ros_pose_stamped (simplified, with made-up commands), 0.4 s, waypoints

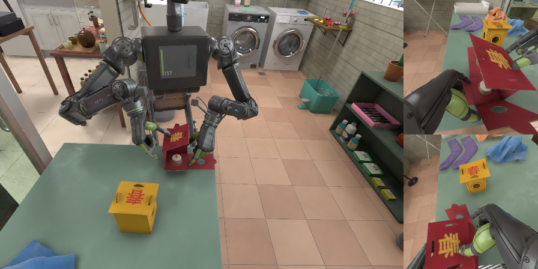R 455 -126 107, 13 73 -67, 72 -53 -44, 51, tips 15 2 125, 15 92 125, 6 43 74, -10 40 66, -21 39 60. L 431 -24 22, -16 -57 -81, -99 8 14, 54, tips 15 1 125, 16 -93 126, 6 -44 74, -10 -40 66, -22 -39 60. Base. Camera 1010 -165 619, -73 24 -64, 26 96 6
right_pose: {position: {x: 0.4547, y: -0.1264, z: 0.1069}, orientation: {x: -0.849, y: -0.336, z: -0.215, w: 0.347}}
right_gripper: {position: 0.0512}
right_thumb: {thumb_x: 0.0153, thumb_y: 0.0015, thumb_z: 0.1246}
right_index: {index_x: 0.0147, index_y: 0.0921, index_z: 0.1251}
right_middle: {middle_x: 0.0061, middle_y: 0.0434, middle_z: 0.0742}
right_ring: {ring_x: -0.0098, ring_y: 0.0402, ring_z: 0.0663}
right_little: {little_x: -0.0214, little_y: 0.0391, little_z: 0.0599}
left_pose: {position: {x: 0.4311, y: -0.0242, z: 0.0215}, orientation: {x: 0.662, y: -0.683, z: 0.155, w: 0.267}}
left_gripper: {position: 0.0542}
left_thumb: {thumb_x: 0.0151, thumb_y: 0.0009, thumb_z: 0.1246}
left_index: {index_x: 0.0157, index_y: -0.0930, index_z: 0.1259}
left_middle: {middle_x: 0.0064, middle_y: -0.0437, middle_z: 0.0745}
left_ring: {ring_x: -0.0097, ring_y: -0.0398, ring_z: 0.0661}
left_little: {little_x: -0.0217, little_y: -0.0392, little_z: 0.0598}
base: {forward: 0.0000, left: 0.0000, turn_left: 0.000}

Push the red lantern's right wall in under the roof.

right_pose: {position: {x: 0.4553, y: -0.1264, z: 0.1064}, orientation: {x: -0.849, y: -0.335, z: -0.215, w: 0.347}}
right_gripper: {position: 0.0514}
right_thumb: {thumb_x: 0.0151, thumb_y: 0.0019, thumb_z: 0.1247}
right_index: {index_x: 0.0147, index_y: 0.0923, index_z: 0.1251}
right_middle: {middle_x: 0.0061, middle_y: 0.0434, middle_z: 0.0743}
right_ring: {ring_x: -0.0099, ring_y: 0.0403, ring_z: 0.0664}
right_little: {little_x: -0.0211, little_y: 0.0391, little_z: 0.0591}
left_pose: {position: {x: 0.4329, y: -0.0252, z: 0.0217}, orientation: {x: 0.673, y: -0.657, z: 0.132, w: 0.313}}
left_gripper: {position: 0.0371}
left_thumb: {thumb_x: 0.0152, thumb_y: -0.0099, thumb_z: 0.1248}
left_index: {index_x: 0.0152, index_y: -0.0834, index_z: 0.1259}
left_middle: {middle_x: 0.0064, middle_y: -0.0438, middle_z: 0.0704}
left_ring: {ring_x: -0.0097, ring_y: -0.0398, ring_z: 0.0631}
left_little: {little_x: -0.0205, little_y: -0.0392, little_z: 0.0565}
base: {forward: 0.0001, left: 0.0000, turn_left: 0.000}
